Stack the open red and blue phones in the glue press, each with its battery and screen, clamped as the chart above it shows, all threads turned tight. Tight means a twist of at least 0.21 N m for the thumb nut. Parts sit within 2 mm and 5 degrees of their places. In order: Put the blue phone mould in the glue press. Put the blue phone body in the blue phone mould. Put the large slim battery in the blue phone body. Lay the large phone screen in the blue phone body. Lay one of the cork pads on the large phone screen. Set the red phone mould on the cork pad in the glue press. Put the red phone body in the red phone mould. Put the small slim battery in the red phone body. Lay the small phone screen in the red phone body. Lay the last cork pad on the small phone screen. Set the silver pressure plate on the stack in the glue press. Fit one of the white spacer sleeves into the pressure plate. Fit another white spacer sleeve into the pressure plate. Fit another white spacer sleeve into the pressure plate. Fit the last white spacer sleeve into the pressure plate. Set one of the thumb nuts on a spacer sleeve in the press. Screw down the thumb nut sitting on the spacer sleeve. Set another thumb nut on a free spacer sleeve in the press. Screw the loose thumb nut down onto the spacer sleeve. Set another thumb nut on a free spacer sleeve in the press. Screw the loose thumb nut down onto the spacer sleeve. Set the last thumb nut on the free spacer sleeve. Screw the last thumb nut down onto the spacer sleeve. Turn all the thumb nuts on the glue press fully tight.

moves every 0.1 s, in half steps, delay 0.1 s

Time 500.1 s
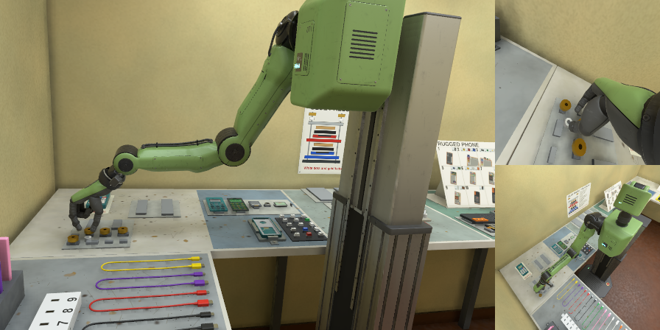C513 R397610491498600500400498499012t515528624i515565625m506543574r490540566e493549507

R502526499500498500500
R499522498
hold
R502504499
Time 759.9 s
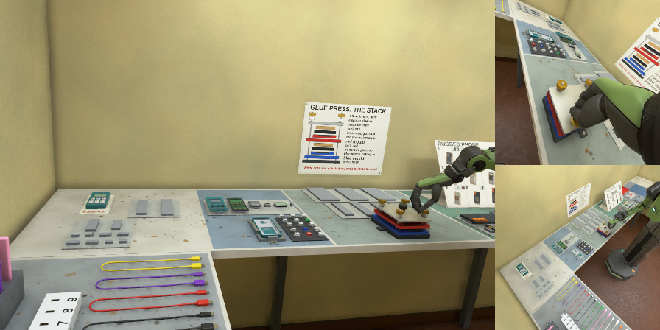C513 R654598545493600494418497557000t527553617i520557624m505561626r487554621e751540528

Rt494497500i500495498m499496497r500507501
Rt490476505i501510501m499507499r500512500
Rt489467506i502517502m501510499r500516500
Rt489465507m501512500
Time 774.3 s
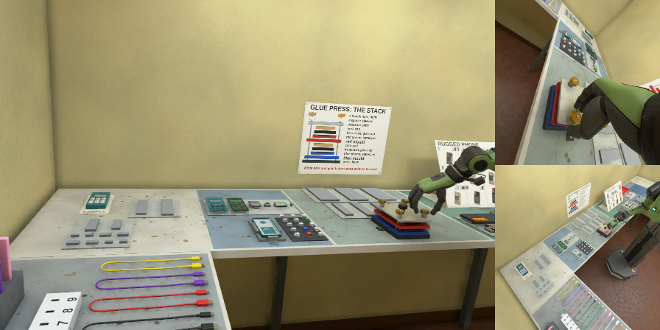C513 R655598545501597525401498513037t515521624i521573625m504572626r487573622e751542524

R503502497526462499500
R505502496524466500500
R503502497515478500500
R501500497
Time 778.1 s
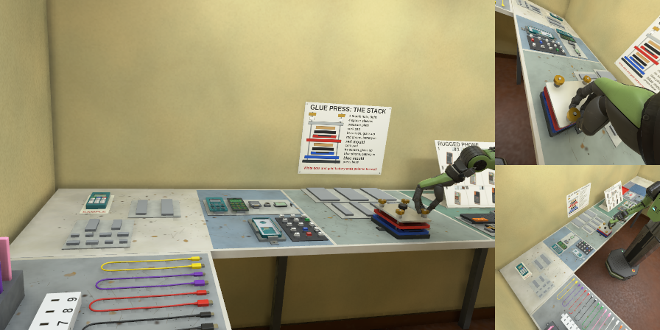C513 R656598547495600495417499556000t502545617i529560625m505555623r487556622e752540530

hold
Rt517517492
Rt516515493i493477490m501484494r500496499
hold
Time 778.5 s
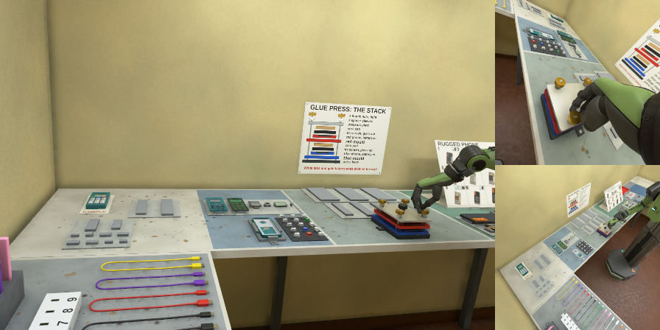C513 R655598546495600496417498555000t502554614i526557626m504558625r487553622e752540530

R501498497500500500500t516516493i494476489r500496500
hold
hold
Rt517517491m501486493
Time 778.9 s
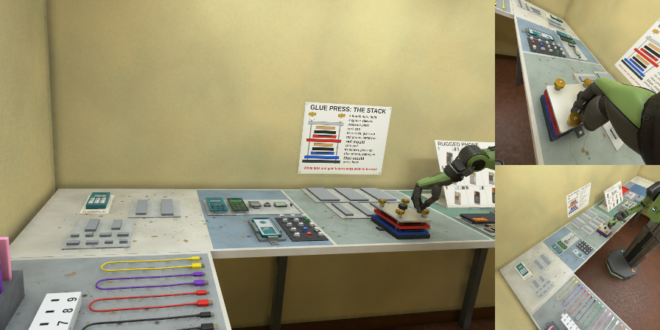C513 R654598546495600496417498555000t501553616i523557626m504556626r487549622e751540530

R502498499500500500500m501487494
Rt517517490i497476488m501486493
hold
Rt517517489
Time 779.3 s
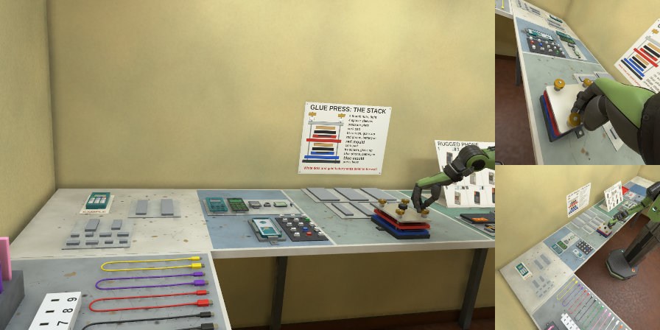C513 R654598547494600496417497556000t502554616i520554625m505556627r487548622e751540530

Rt516517489i499477489m500485493r500499500
R508498494
Rt514517490m499486494
R512498492497502499500t512510494i499484492m497488494r500503500
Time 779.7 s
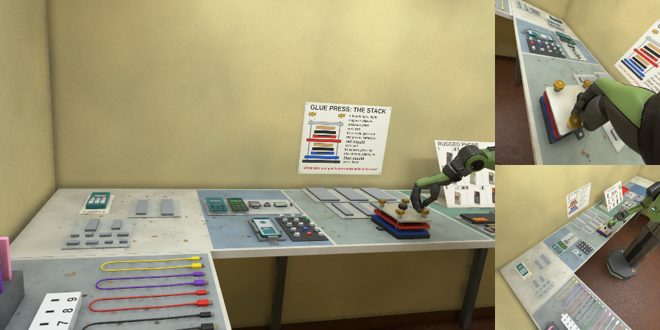C513 R653597546494600496417497556000t506556614i521552624m508557628r487547622e751541530

R516500491494506501500t508488504i500501499m497501499r500511501
R517502494493510503500t502469508i500514501m498511500r500521500
R516502497491512504500t501466509i501518501m499514500r499523501
R513504501491512504500t502457511i501519500m499515499r501514499
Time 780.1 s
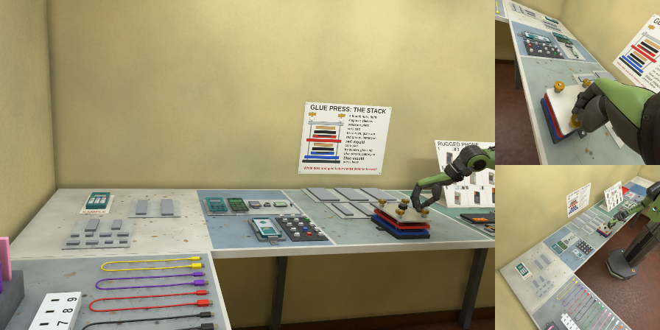C513 R654597545490599491421497561001t512549614i520563625m505566628r487566622e752539530

R509508500489512505500t505457509i501510500m499507498r501507499
R510512502491512504500t506456509i500503500
R513514501491510504500t507456508i500499500
Rt505467505
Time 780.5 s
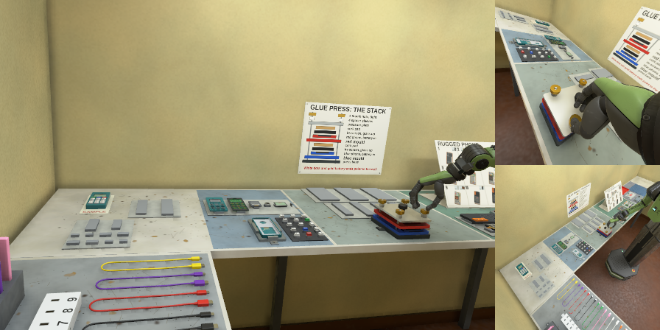C513 R654595545484598486426497567028t517531620i521573625m504573626r488573621e754537533

Rt503468504
Rt498500501m500499499
Rt495516500
Rt495518500
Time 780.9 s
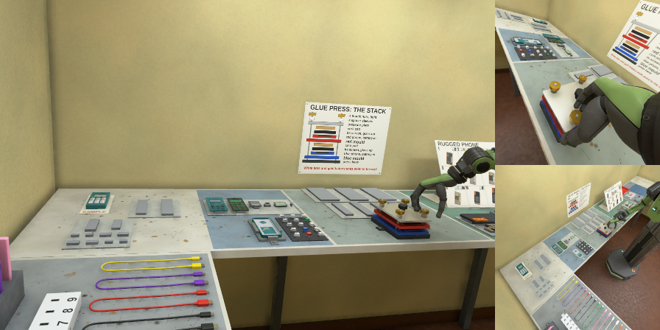C513 R655598545484598485427498568048t518510625i521573625m504572625r488573621e755537532

Rt497511499
Rt499505500
R499500498505494496500
R497500497513486490500
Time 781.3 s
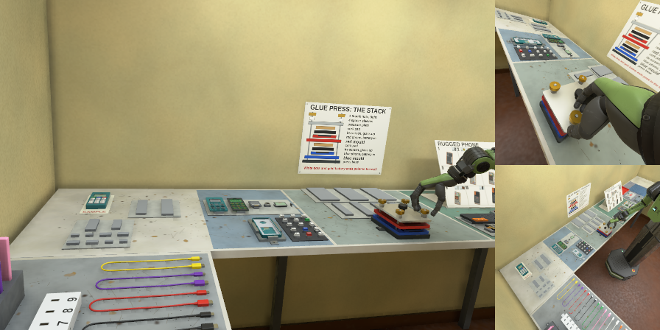C513 R656598545485598486426498567037t515521625i521573625m504572625r488573621e754537532

R497500497518478486500
R497498497520474487500
R498500496520470487500
R498500496521468488500
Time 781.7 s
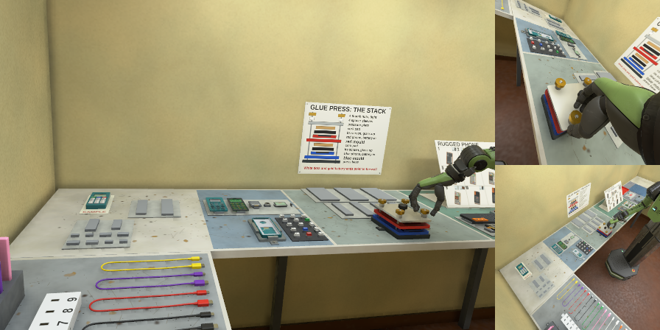C513 R655598545497600499414498552037t515521625i521573625m504572625r488573621e752540529

R499500494522466490500
R499500494522464490500
R500502496525464491500
R500502496524464494500
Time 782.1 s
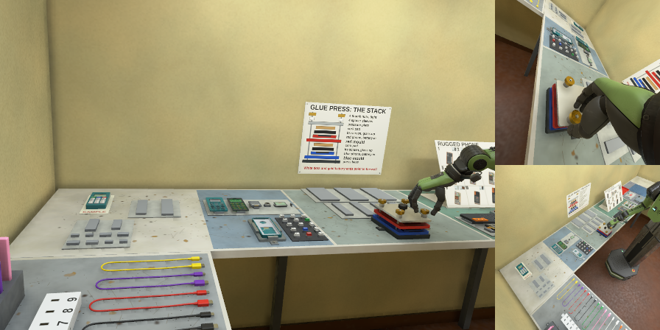C513 R655598545502599515404498528037t515521625i521573625m504572625r488573621e751542526

R504502494524464494500
R504502494524462496500
R504502494526464499500
R503502497524466500500
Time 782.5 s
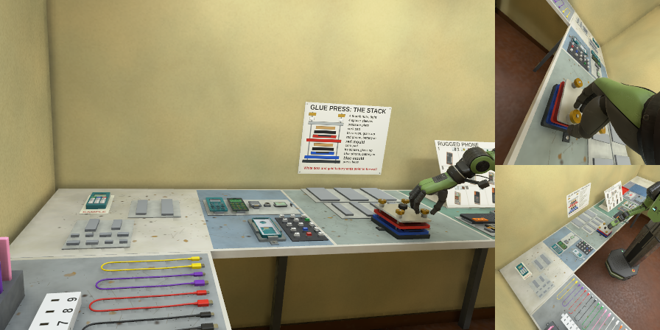C513 R656598545498594533400498500037t515521625i521573625m504572625r488573621e753541523

R503502497518476501500
hold
hold
R500500500500500500500t500502500i500499500m500499500r500499500
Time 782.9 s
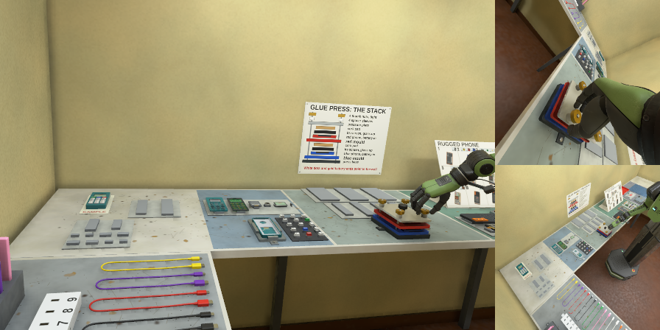C513 R656598545494591540401498489036t515521625i521572625m504572625r488573621e754540522

Rt500506500i500495500m500496500r500495500
hold
Rt500506499i500495500m500496500r500495500
Rt500505500i500495500m500496500r500495500
Rt500505500i500495500m500496500r500495500
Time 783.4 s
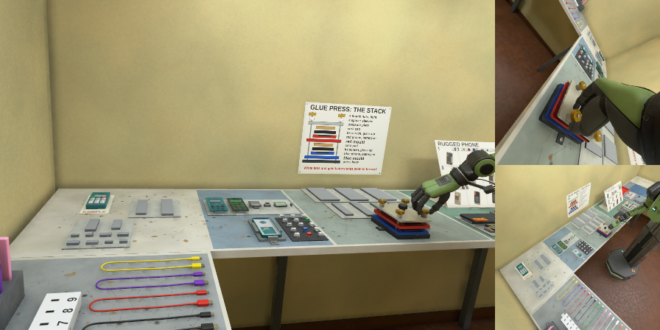C513 R656598545494591540401498489025t515528624i521567625m504567625r488567621e754540522

Rt500499500i499500500m500496500r500495500
Ri500501500m500495501r500495500
Rm500495500r500495500
Rt500504499i500497499m500500499r500498500
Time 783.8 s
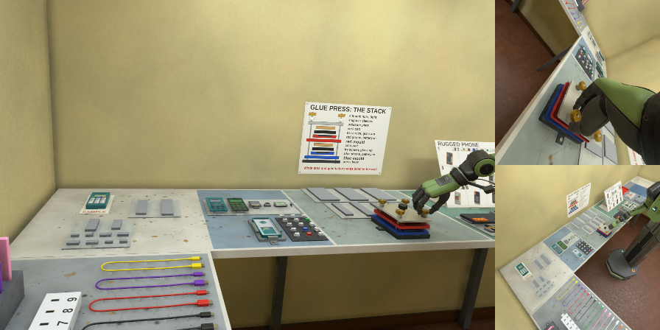C513 R656598545494591540401498489023t515527624i521567626m504563626r488560621e754540522

Rt501513497i500492498m500499498
Rt501515496i500491498m500498498
Rt501515496i500491498m500496498
R499498498494508501500t502517495i499489497m500495498
R497498499487520499500t502519494i499488496m501494498
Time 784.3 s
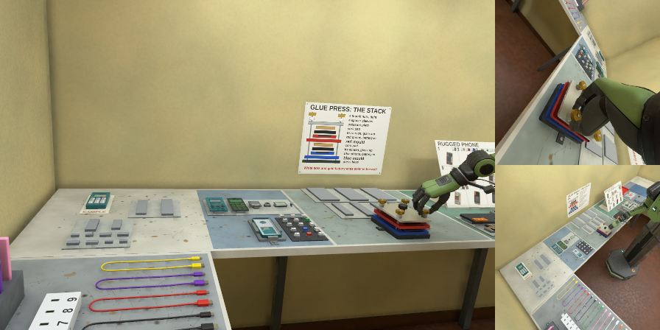C513 R656598545495592538400498491020t514530624i521565625m504563625r488560621e754540523

R496498500482526499500t503521493i499487496
R496496502480528500500t504523492i499485496m501493498
R496496502481528502500t505526490i499485495m500493497
R496498502481528502500t506527490i499484495
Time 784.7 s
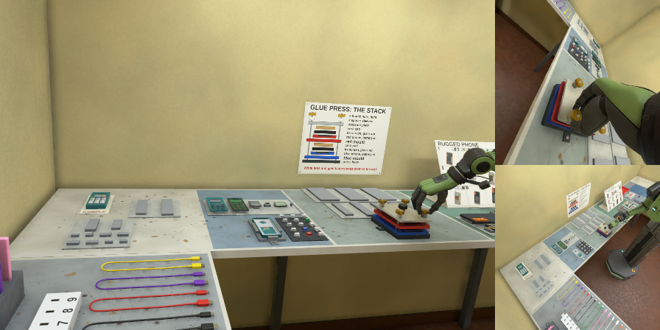C513 R656598545501597526401498511019t513530624i521565625m504563625r488560621e752541524

R496498502482530504500
R497496503482530504500
R497496503481530506500
R496498502481530506500
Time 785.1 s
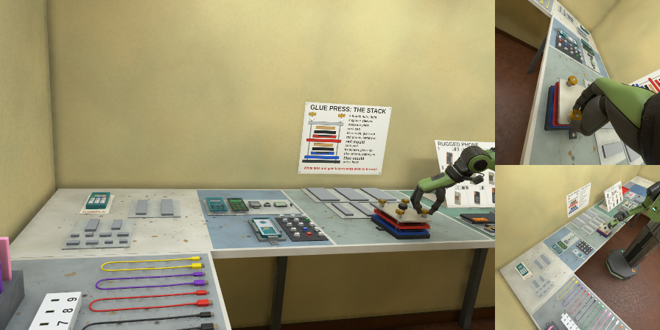C513 R656598545502599512405498532019t514530624i521565626m504562624r488560621e751542526

R496498502482530508500
R497496503481530511500
R499496503481530511500
R499498503480530513500i500484494m500495499
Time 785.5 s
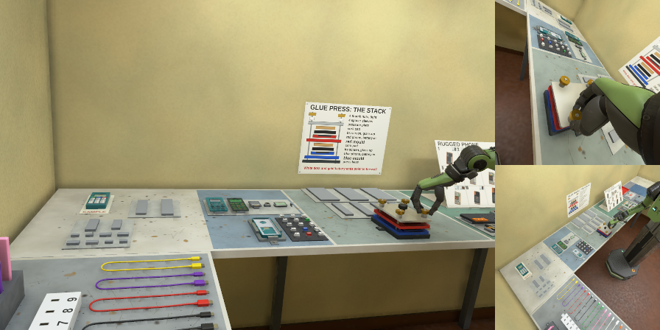C513 R656598545497600498415498552018t514530624i521565626m504562624r488560621e752540529

R497498503485522511500
R496496502
R496496500499502503500
hold
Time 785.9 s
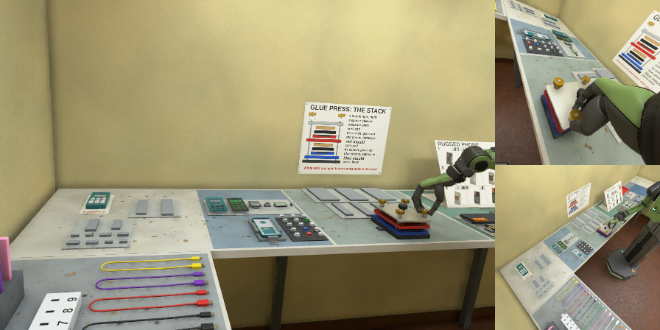C513 R656598545492599492420499560018t514530624i522564625m503562624r488560621e753539530

R500500500500500500500
hold
hold
hold
hold
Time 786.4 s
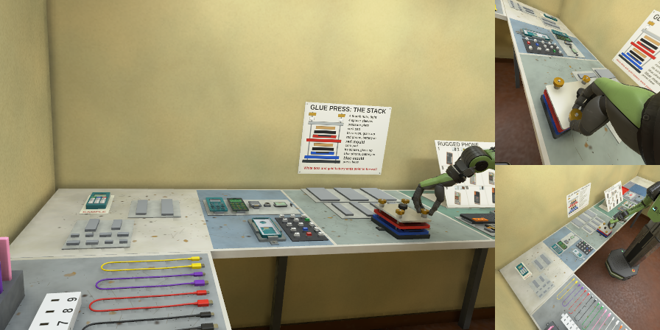C513 R656598546492599492420499560018t514531624i522565625m503562624r488560621e753539530

R500500500t506527490i498483494
hold
hold
hold
R497498499497506503500t503516495i500489497m501498500
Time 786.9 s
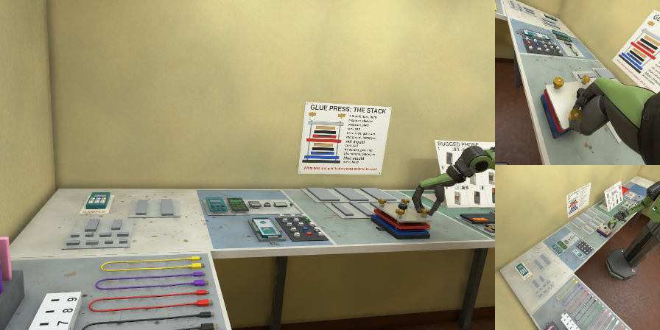C513 R656598546492599492420499560018t515531624i520565625m503562624r488560621e753539530

R496496500492510508500t500503500i500498500m500499500
R496496502491512510500t500499500i500501500m500501500r500501500
R496498502490512511500t500498500i500503500m500503500r500503500
R498500501489514509500t501498499i500504499m500504499r500505500
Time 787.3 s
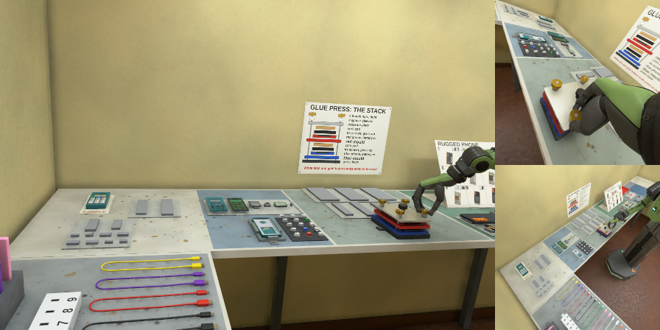C513 R656598546487598487424498565022t514528625i521566626m503563625r488560621e754537532

R501500502487514510500t501495499i500507500m500507500r500509500
R501500502488512512500t502494499i500505500m500507500r500510500
R503500503488508512500t501494500i500503500
R503500501492504508500t500498500
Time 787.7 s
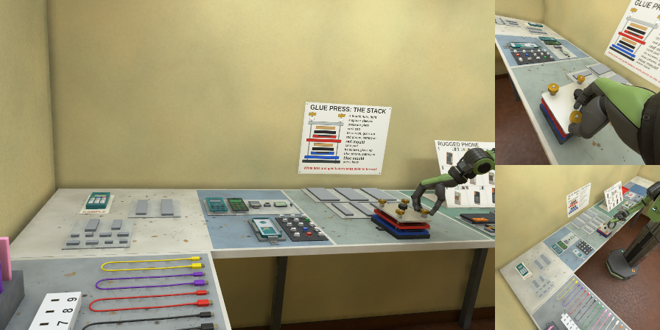C513 R655598546477595480431498572035t515522624i521572625m503570625r488570622e756534535

R500500500m501501501
hold
hold
R499500498508496492500
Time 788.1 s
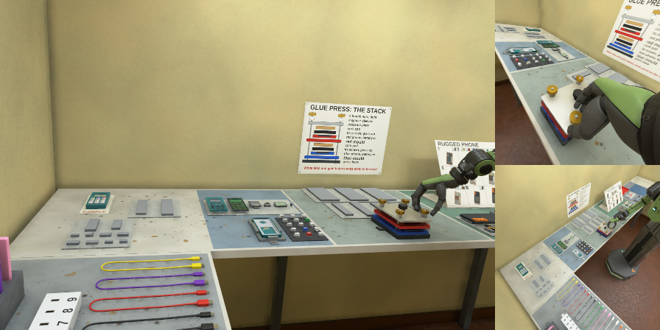C513 R655597546475594479432498573037t515521624i521573625m504572625r488573622e757534535

R497500499513490485500
R494500496519484483500
R496500495520480482500
R498500495520476482500
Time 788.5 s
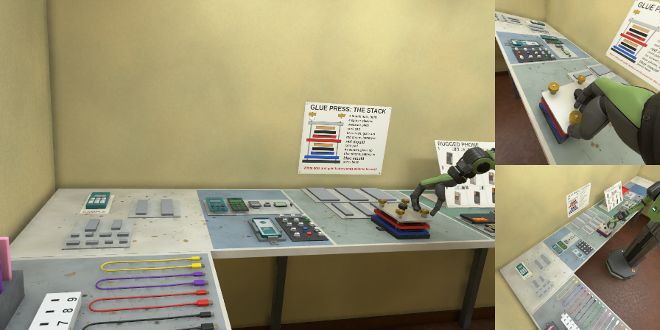C513 R655598546486598487425498567037t515521624i521573625m504572626r488573622e753538531

R498500496519472485500
R498500496520470487500
R498500496523466488500
R498500495524464489500
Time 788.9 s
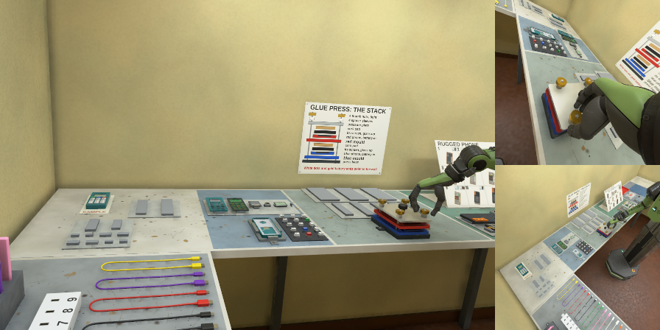C513 R655598546498600500413498549037t515521624i521573625m504572626r488573622e751541528

R499500494522464490500
R501502493523462492500
R502502495525460493500
R502502495526460495500
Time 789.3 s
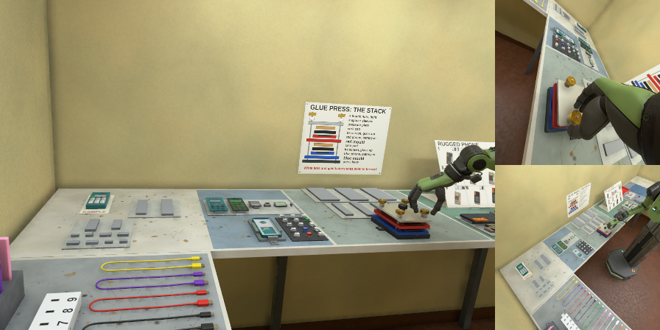C513 R655598545502598518403498523037t515521624i521573625m504572626r488573622e751542525

R502502495525462498500
R504502494524464500500
R505502496524466500500
R503502497515478500500
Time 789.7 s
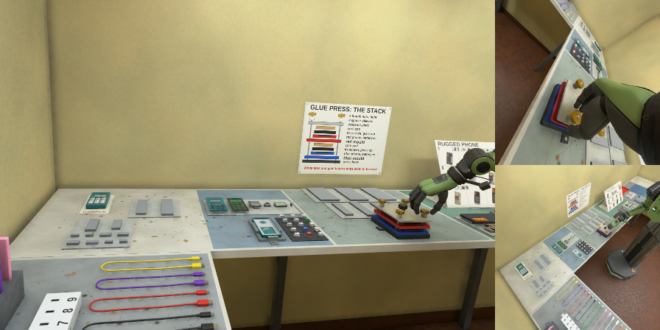C513 R656598545496593536400498495037t515521624i521573625m504572626r488573622e753541522

hold
hold
hold
Rt500504500i500496500m500494499r500495500
hold
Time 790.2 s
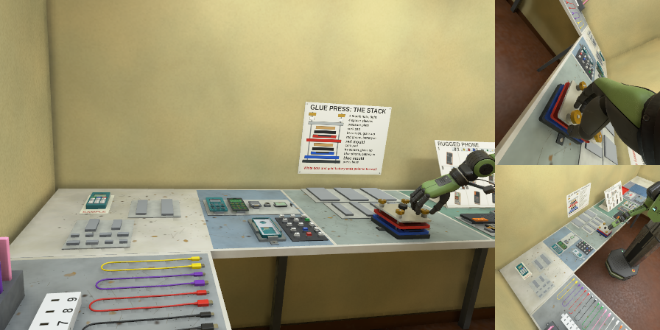C513 R656598545494591540401498489037t515521624i521573625m504572626r488573622e754540522

Rt500504500i500496500m500495500r500495500
Rt500503500i500496500m500496500r500495500
Rt500503500i500496500m500496500r500495500
Rt500503500i500496500m500495500r500495500
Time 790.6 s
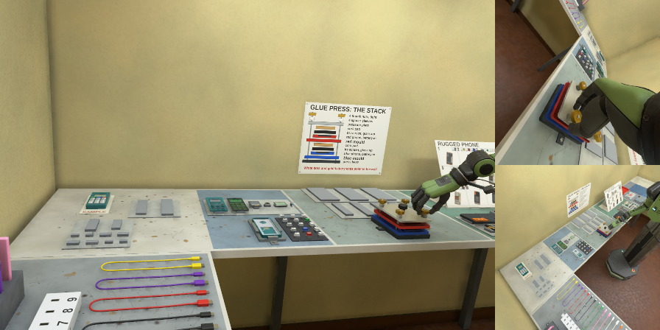C513 R656598545494591540401498489026t515526624i521567625m504565625r488566622e754540522

Rt500503500i500496500m500495500r500495500
Rt500499500i501500500m499500500
Rt501510498i500495499m500498499
Rt502521494i500489496m500495497
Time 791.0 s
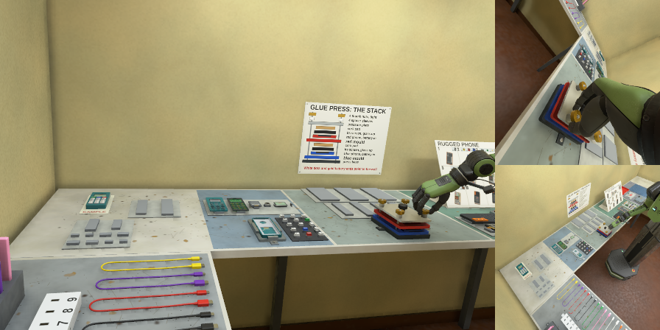C513 R656598545494591540401498489023t515526624i521565625m504563626r488560622e754541522

Rt503527490i499485494m501492496
Rt502522493i499487496m500493497
R498498501496506500500t502518495i499488497r500498500
R498496501488516499500t502517495m500493498
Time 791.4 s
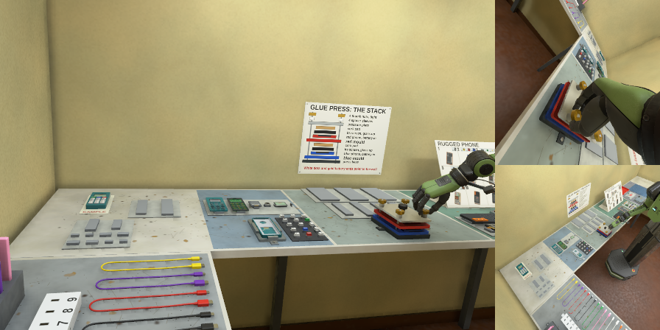C513 R656598545494592540401498490019t515530624i521564625m504562625r488560622e754541522

R496496502482526499500
R497496503480528500500
R499496503481528502500t502518494
R499498503481528502500
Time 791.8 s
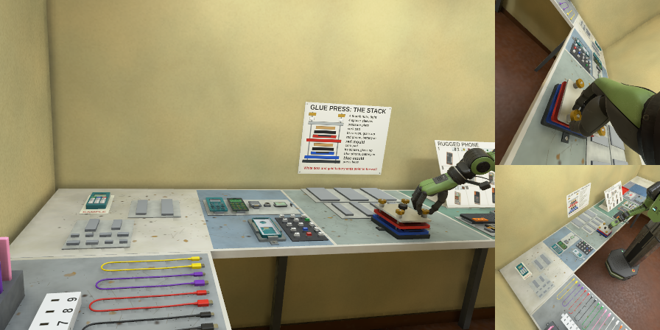C513 R656598545501596528400498508019t515529624i521564626m504562625r488558622e752542524

R497498503482530504500t503521493i499486495
R499496503482530504500t503524492i499485495m501492497
R499496503483528506500t504526490i499483494
R499498503483528506500
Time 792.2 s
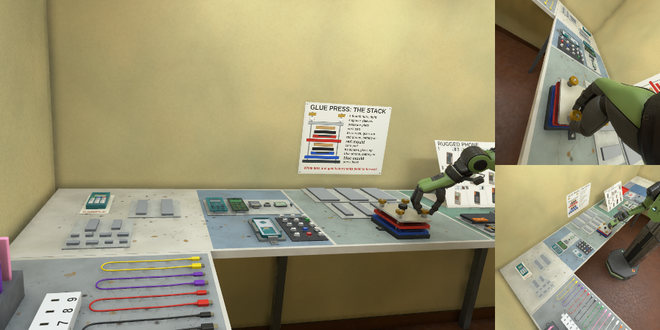C513 R656598545503599514404499529019t514529624i521564625m504562625r488558622e751542526

R499496503482530508500i499484494
R499496503480530509500t504526490
R499498503481530511500
R499498503480530513500
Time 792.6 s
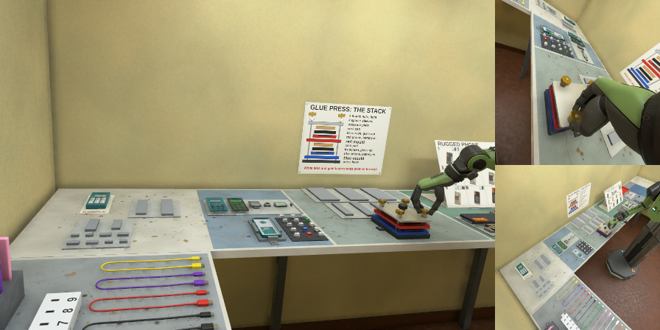C513 R656598545499600501413499549019t514529624i521564625m504561625r488558622e751541529

R499496503483524512500
hold
R497498499
hold
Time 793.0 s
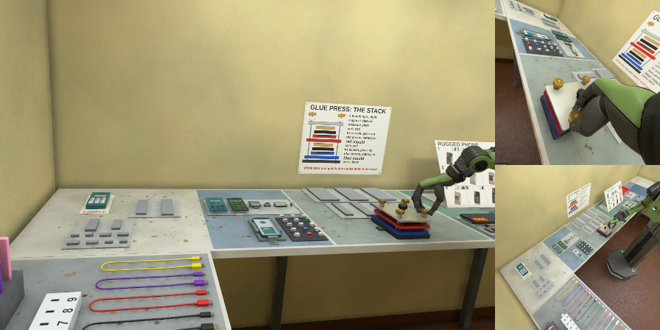C513 R656598546492599492420499561019t514529624i521563625m504561625r488558622e753539530

hold
R500500500500500500500
hold
hold
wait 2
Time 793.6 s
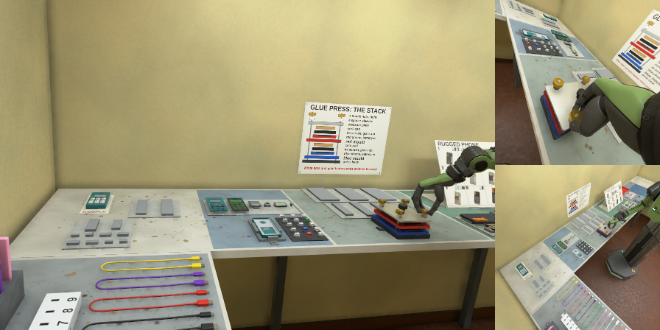C513 R656598546492599492420499561018t514529624i521564625m504561625r488558622e753539530

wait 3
R498498501497506503500t504519494i499488496m500495498
R498498501492510506500t501506499i500497499m500499500
R498498501491512509500t500499500i500501500m500501500r500501500
R500498500489512509500t500498500i500503500m500503500r500503500
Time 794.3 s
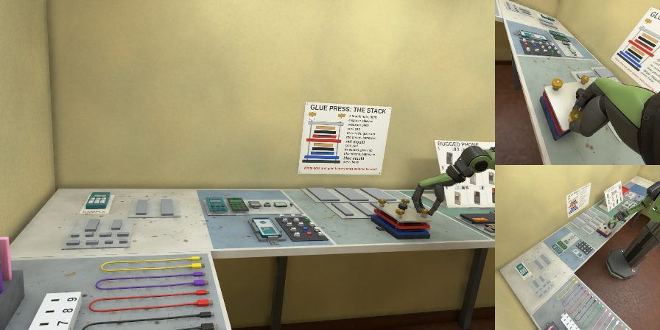C513 R656598546489599489423499564020t514528624i521564625m504561625r488558622e753538531

R500498500488512512500t501498499i500504500m500504500r500504500
R501500502488512512500t501497499i500505500m500505500r500506500
R503500503488512512500t501494500i500506500m500508500r500510500
R503502503487510510500t501495500r500511500
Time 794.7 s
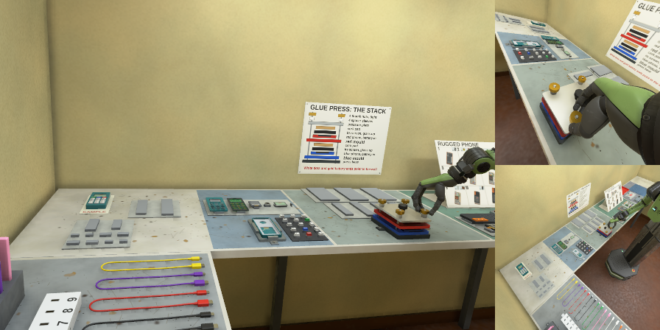C513 R655597546480596482429498571029t514524624i521569625m504566625r488563621e756535534

R503502501492506508500t501498500
R500500500
Rt500501500
hold
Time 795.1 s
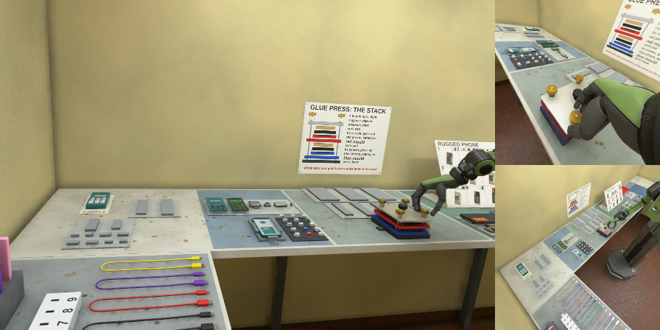C513 R655598546475594478432498573036t515521624i521572625m504572625r488573622e757534535

hold
R499500498508494492500
R497500497515488485500
R494498496519482483500
R496498495519480483500
